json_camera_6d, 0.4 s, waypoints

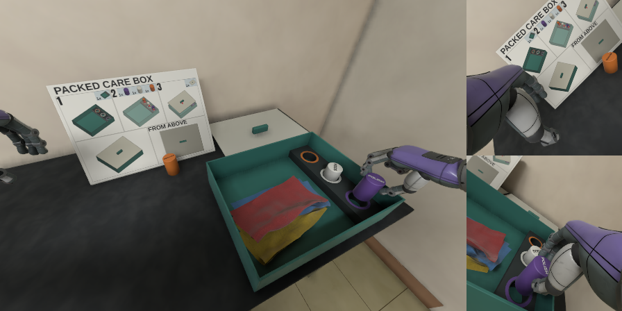R 344 59 409, -12 52 85, -37 -81 45, 37, tips 15 19 124, 23 71 125, 6 71 125, -10 43 56. L -398 11 320, 0 74 67, 15 67 -73, 60, tips 15 -9 124, 21 -84 126, 4 -84 126, -12 -85 121. Base. Head 0 42. Camera 441, 0 -74 -67
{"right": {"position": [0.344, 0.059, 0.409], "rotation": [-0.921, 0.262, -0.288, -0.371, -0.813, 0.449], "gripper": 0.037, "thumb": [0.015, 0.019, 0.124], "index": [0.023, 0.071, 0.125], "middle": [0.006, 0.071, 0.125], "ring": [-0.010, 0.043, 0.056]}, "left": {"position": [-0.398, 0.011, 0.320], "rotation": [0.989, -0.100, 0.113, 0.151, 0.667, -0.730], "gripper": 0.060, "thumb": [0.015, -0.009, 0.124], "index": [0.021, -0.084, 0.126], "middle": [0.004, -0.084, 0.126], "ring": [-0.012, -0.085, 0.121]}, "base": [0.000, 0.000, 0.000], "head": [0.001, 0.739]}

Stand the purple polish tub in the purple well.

{"right": {"position": [0.345, 0.065, 0.413], "rotation": [-0.921, 0.262, -0.287, -0.371, -0.812, 0.450], "gripper": 0.023, "thumb": [0.015, 0.033, 0.122], "index": [0.023, 0.064, 0.124], "middle": [0.006, 0.065, 0.123], "ring": [-0.010, 0.042, 0.056]}, "left": {"position": [-0.398, 0.011, 0.319], "rotation": [0.989, -0.100, 0.113, 0.151, 0.667, -0.730], "gripper": 0.060, "thumb": [0.015, -0.008, 0.124], "index": [0.021, -0.084, 0.126], "middle": [0.004, -0.085, 0.125], "ring": [-0.012, -0.085, 0.121]}, "base": [0.000, 0.000, 0.000], "head": [0.001, 0.737]}
